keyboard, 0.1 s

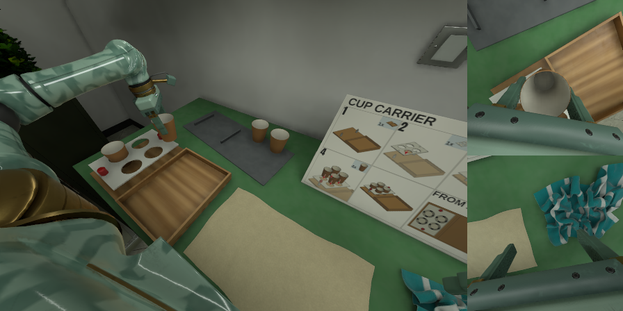R 391 313 -11, 0 100 0, 83 0 -56, 110. L -247 326 470, 16 99 3, 19 0 -98, 68. Base. Head 34 46. Camera 489, 0 72 70, 100 0 0

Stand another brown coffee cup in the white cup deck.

L> a28 f3 w4 x2
